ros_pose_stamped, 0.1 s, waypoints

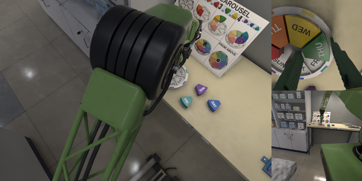R 998 56 840, 0 0 -100, 100 5 0, 54. Base. Camera 469 -68 1596, 36 26 -90, 53 -84 -3
pose: {position: {x: 0.9983, y: 0.0564, z: 0.8397}, orientation: {x: 0.691, y: 0.723, z: 0.001, w: 0.001}}
gripper: {position: 0.0537}
base: {forward: 0.0000, left: 0.0000, turn_left: 0.000}

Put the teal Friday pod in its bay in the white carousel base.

pose: {position: {x: 0.9939, y: 0.0508, z: 0.9026}, orientation: {x: 0.691, y: 0.723, z: 0.004, w: 0.005}}
base: {forward: -0.0004, left: 0.0001, turn_left: -0.001}
